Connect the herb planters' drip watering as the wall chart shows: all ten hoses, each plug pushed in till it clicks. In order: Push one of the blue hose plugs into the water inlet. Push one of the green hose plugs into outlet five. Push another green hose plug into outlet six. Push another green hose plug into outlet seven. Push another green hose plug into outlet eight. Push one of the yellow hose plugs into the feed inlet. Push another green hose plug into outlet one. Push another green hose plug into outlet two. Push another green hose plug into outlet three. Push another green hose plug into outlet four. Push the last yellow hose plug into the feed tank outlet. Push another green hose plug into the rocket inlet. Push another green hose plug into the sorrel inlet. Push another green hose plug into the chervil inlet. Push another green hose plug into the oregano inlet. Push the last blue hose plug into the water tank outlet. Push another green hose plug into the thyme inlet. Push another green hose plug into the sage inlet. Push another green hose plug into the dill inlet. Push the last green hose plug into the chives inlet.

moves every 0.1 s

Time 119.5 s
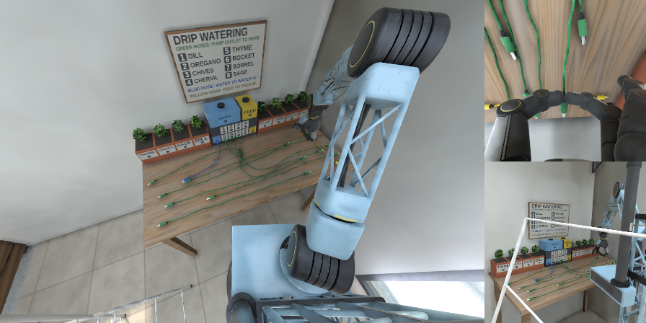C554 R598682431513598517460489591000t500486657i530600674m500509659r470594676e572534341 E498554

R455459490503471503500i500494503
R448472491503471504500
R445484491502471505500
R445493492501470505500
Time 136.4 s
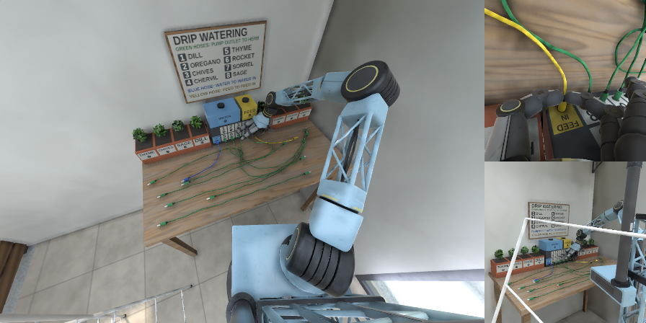C554 R519696445463593499416466458001t500484659i530611667m500508660r470611667e593567362 E498554

Rt500507496i500499501m500491495r500498501
Ri500497502r500497502
R496499506t500506496i500499501m500492495r500500501
R498499503t500502498i500506496m500499498r500506496
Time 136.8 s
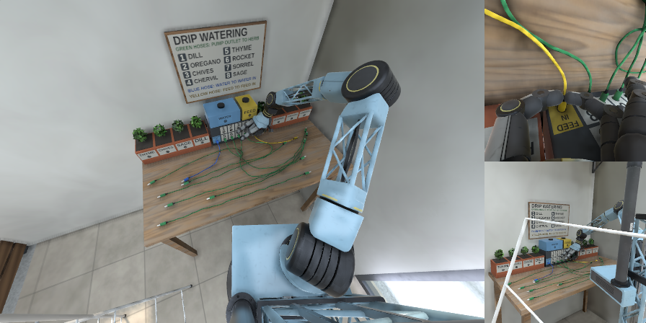C554 R519696445463593499416466458001t500484659i530610668m500508660r470610668e593567361 E498554

R499499500t500497499i500513491m500507500r500513490
R501499497t500495499i500513489m500510500
R502499495t500495500m500511501r500510492
R502499494t500496499m500506500
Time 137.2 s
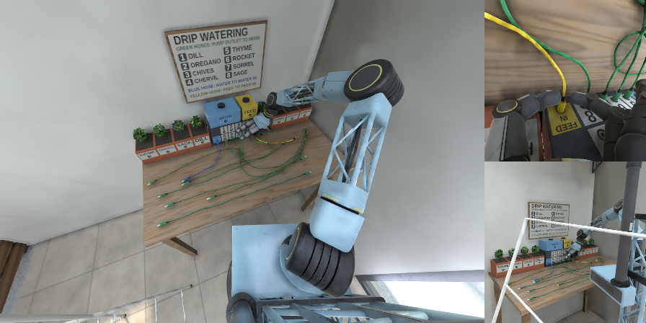C554 R520695443462593500416466457015t500480658i530623658m500518660r470624658e594566360 E498554

R506496490m500502500
R513489484500501500500t500499500i500501500
R521482480500508498500i500500501
R526480478501518496500t500501500i500500501
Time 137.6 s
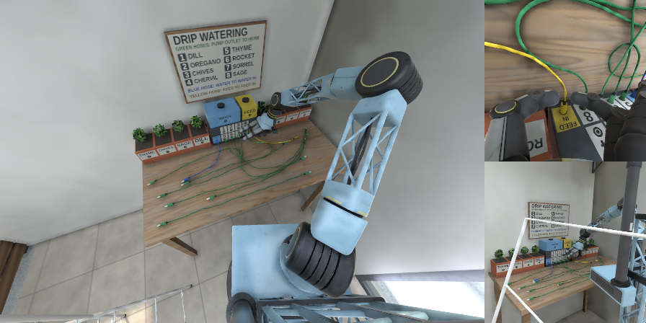C554 R526690437464593503413468464017t500478658i530625657m500519660r470625657e596559354 E498554

R527483480502525495500t500501500
R529486483502528495500
R529490487501528494500
R529493490500527493500i500501499
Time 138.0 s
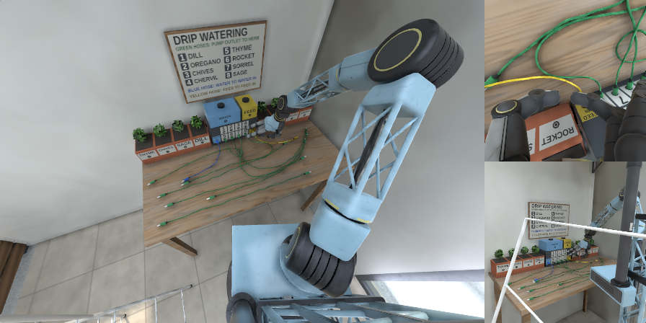C554 R538685430475595517403475500016t500479658i530623658m500519660r470625657e589541342 E498554

R528495493500527493500
R529497494499528493500
R530499496498528493500i500502498
R530502498498528493500
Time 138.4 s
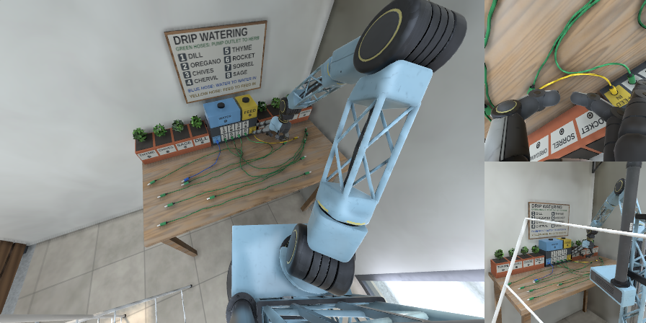C554 R551684429492597523409483539016t500479658i530623659m500519660r470625657e574531337 E498554

R532506501498527493500
R534509503497527494500
R532513507497524494500
R528517509497518495500
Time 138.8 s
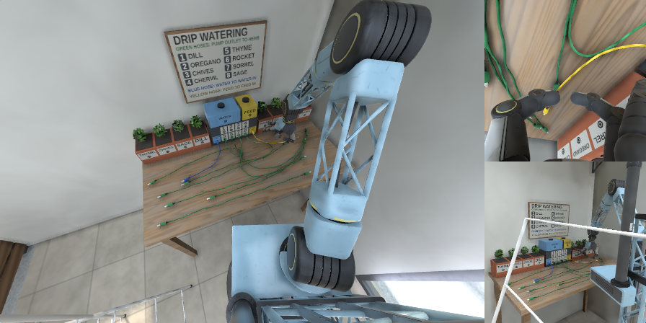C554 R564688430507598520428491569016t500479658i530623659m500519660r470625657e561531340 E498554

R518516508498510497500
R509509504
hold
hold
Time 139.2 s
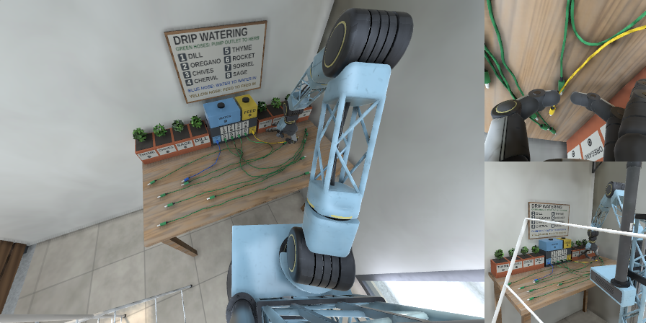C554 R568691431509598518432493573016t500479658i530623659m500519660r470625657e560535344 E498554

hold
R503511495
R505521491
R504527492
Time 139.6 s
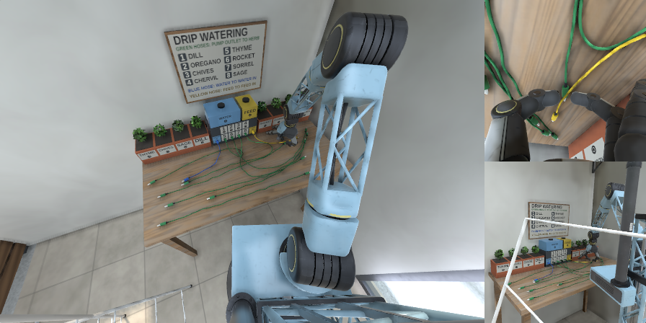C554 R569697429509598518432493573016t500479658i530623659m500519660r470625657e560536346 E498554

R501524497
R498520500
R497514503
R497507503
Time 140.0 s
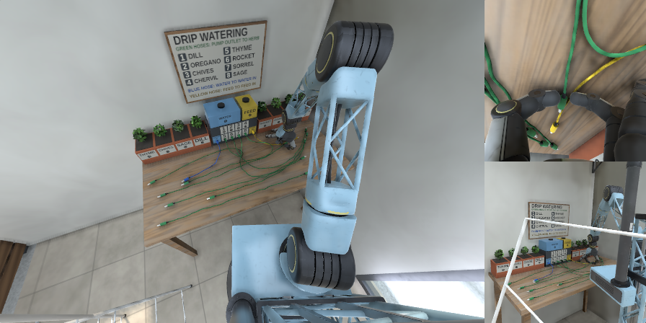C554 R569703430509598518432493573014t500480657i530623659m500518658r470625657e559540350 E498554

Rt500501501i500502498m500500502
R499505501t500503501m500497502
hold
Rt500503501m500497502
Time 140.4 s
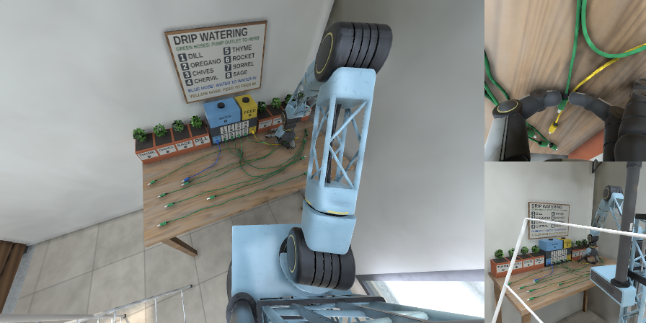C554 R568703430509598518432493573010t500482657i530622659m500515658r470625657e559541351 E498554

Rt500503501m500503502
Rt500503501m500503502
Rt500498501m500502501
Rt500501499i500501499m500495499r500498501
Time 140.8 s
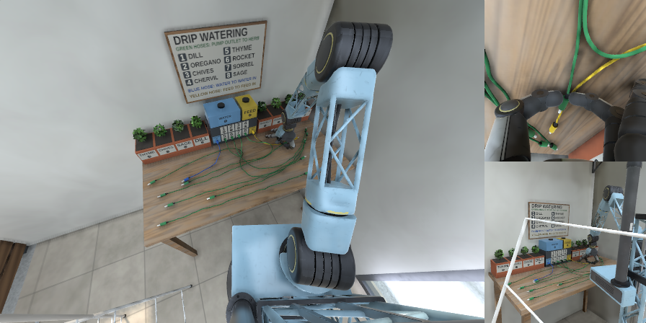C554 R568703430509598518432493573008t500484656i530622660m500516658r470625657e559541351 E498554

Rt500504498i500498502m500490497r500495505
Rt500507497i500494505m500486495r500493506
Ri500492506m500487495r500492506
Ri500491506r500492506
